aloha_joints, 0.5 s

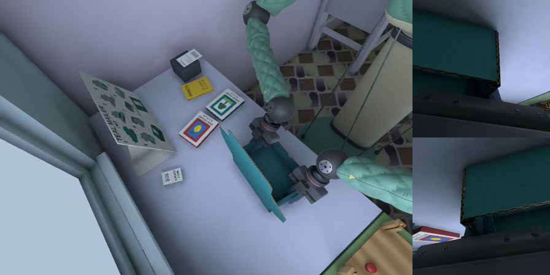R joints 27 39 -60 111 14 -79 70, 681 -154 29, 50 -7 -86, 15 99 1, 9. L joints 73 34 -116 106 28 -58 92, 714 74 29, 50 -8 -86, 15 99 0, 15. Torso joints 867. Base. Camera 988 110 839, -21 -45 -87, -79 60 -12
[1.274, 0.589, -2.021, 1.855, 0.494, -1.010, 1.611, 0.14, 0.478, 0.673, -1.046, 1.941, 0.246, -1.386, 1.221, 0.08, 0.867, 0.000, 0.000, 0.000]

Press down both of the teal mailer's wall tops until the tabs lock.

[1.274, 0.587, -2.022, 1.848, 0.499, -1.005, 1.608, 0.14, 0.471, 0.665, -1.066, 1.894, 0.229, -1.342, 1.230, 0.07, 0.867, 0.000, 0.000, 0.000]
